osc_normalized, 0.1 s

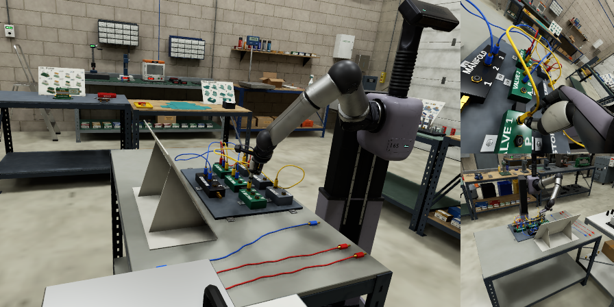R 44 -499 92, -5 -17 -99, -97 26 0, 4, tips 13 27 105, 13 50 106, 5 36 63, -8 34 55. Base. Camera 1104 -745 503, -95 15 -29, 13 99 8

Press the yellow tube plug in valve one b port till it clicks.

[-0.004, -0.003, -0.002, 0.000, 0.000, 0.000, 1.00, 0.000, -0.012, 0.000, 0.001, -0.013, -0.006, 0.000, 0.000, 0.000, 0.000, 0.000, 0.000, 0.000, 0.000, 0.000]
